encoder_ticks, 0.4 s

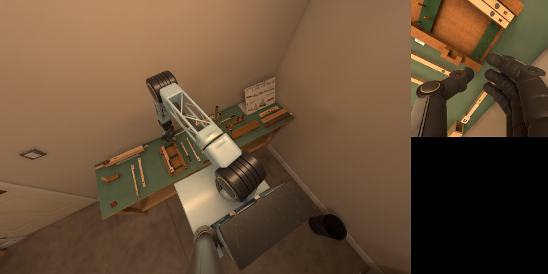R joints -12 77 1 87 -1 15 -18, 721 157 99, 3 3 -100, 86 50 4, 18, tips 0 -22 176, 30 20 178, 0 20 178, -30 19 179. Torso joints 892. Base. Camera 0 172 1227, 45 -24 -86, -47 -88 0
1915,2921,2065,3034,2041,2213,1849,18,0,-22,176,30,20,178,0,20,178,-30,19,179,892,0,0,2048

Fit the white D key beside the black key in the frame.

1912,2974,2015,2917,2145,2274,1949,18,0,-21,176,30,20,178,0,20,178,-30,19,178,893,0,0,2048
